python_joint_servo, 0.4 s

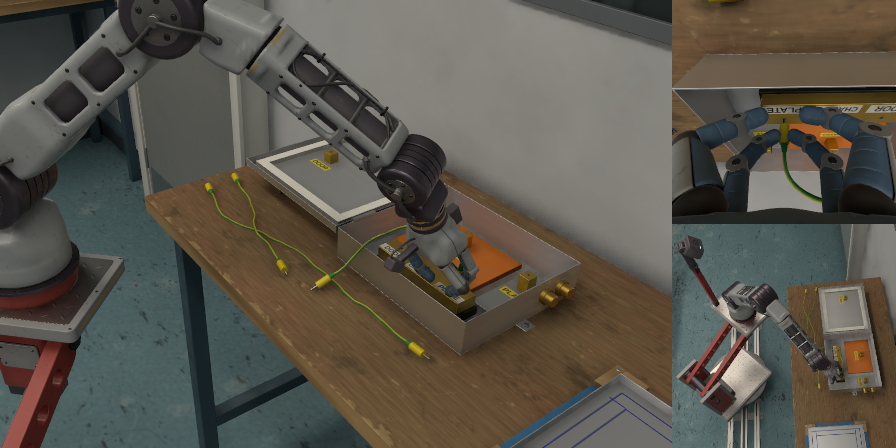R joints 93 42 85 29 39 -159, 328 -708 67, 29 -29 -91, 70 71 0, 30, tips 18 -23 130, 18 23 131, -18 11 147, -18 -11 147. Torso joints 404. Base. Camera -618 -659 758, 84 12 -54, 15 -99 2
arm.servo_j([1.618, 0.732, 1.492, 0.503, 0.689, -2.769])
arm.gripper.move(0.030)
arm.move_thumb(0.018, -0.023, 0.130)
arm.move_index(0.018, 0.023, 0.131)
arm.move_middle(-0.018, 0.011, 0.147)
arm.move_ring(-0.018, -0.011, 0.147)
torso.move(0.404)
base.move(0.000, 0.000, 0.000)

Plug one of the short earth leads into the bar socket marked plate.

arm.servo_j([1.617, 0.744, 1.492, 0.511, 0.678, -2.779])
arm.move_middle(-0.018, -0.008, 0.138)
arm.move_ring(-0.018, 0.007, 0.139)
